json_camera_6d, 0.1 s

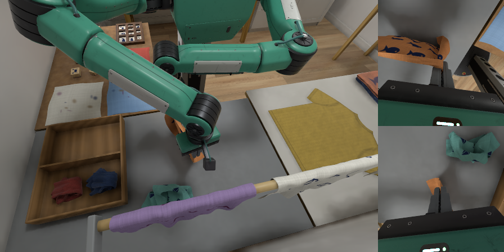R 21 86 560, -3 53 85, -92 32 -23, 2. L -57 -77 655, 2 50 87, -42 -79 46, 2. Base. Camera 719, 3 -52 -85
{"right": {"position": [0.021, 0.086, 0.560], "rotation": [0.390, 0.788, -0.476, -0.920, 0.316, -0.232], "gripper": 0.002}, "left": {"position": [-0.057, -0.077, 0.655], "rotation": [-0.909, 0.370, -0.193, -0.417, -0.785, 0.458], "gripper": 0.002}, "base": [0.000, 0.000, 0.000]}

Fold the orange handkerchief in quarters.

{"right": {"position": [0.016, 0.071, 0.535], "rotation": [0.397, 0.786, -0.474, -0.917, 0.322, -0.234], "gripper": 0.000}, "left": {"position": [-0.067, -0.091, 0.630], "rotation": [-0.912, 0.368, -0.180, -0.409, -0.789, 0.458], "gripper": 0.000}, "base": [0.000, 0.000, 0.000]}
